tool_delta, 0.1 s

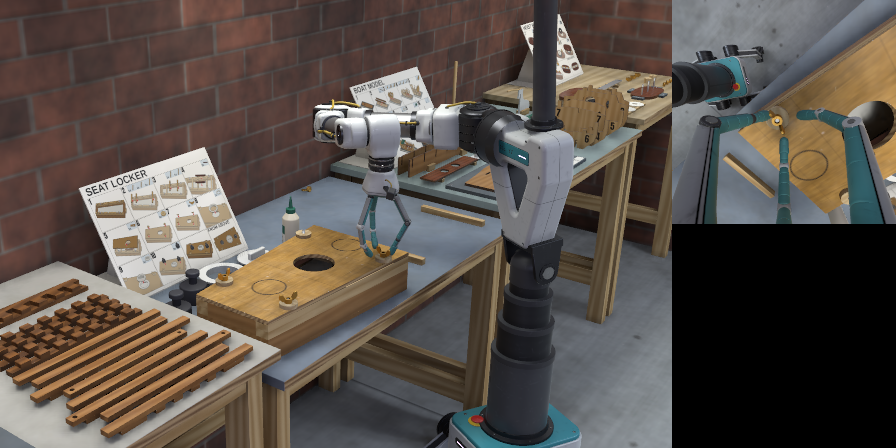R 111 843 1931, 0 100 1, -96 0 28, 45, tips 0 -29 199, 25 14 199, -25 15 199. Base. Camera 971, 0 37 93, 100 -1 0

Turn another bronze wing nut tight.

R498511500500500564501t500500500i500500500m500500500 B500500500
